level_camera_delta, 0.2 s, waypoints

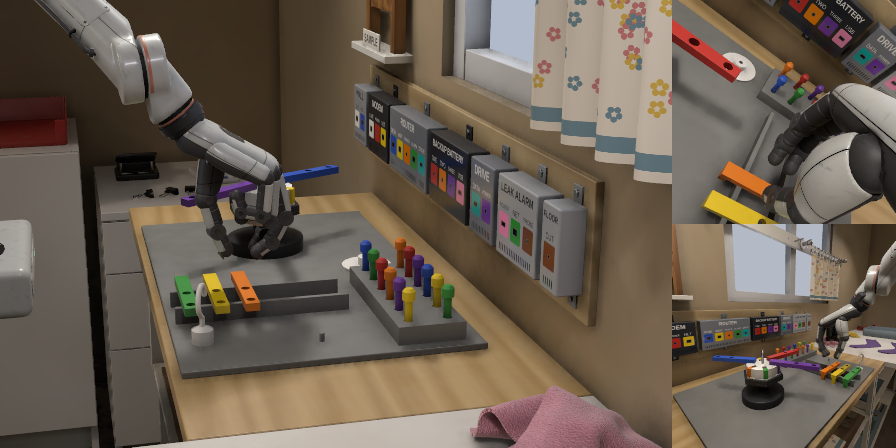R -137 476 1535, -1 100 0, 98 1 21, 23, tips 21 44 177, 33 89 178, 9 89 178, -14 57 94, -30 56 84. Base. Camera 583, 0 28 96, 100 0 0

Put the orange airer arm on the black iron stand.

R501512493500497499499t500501500i500499500m500500500r500500500l501500500
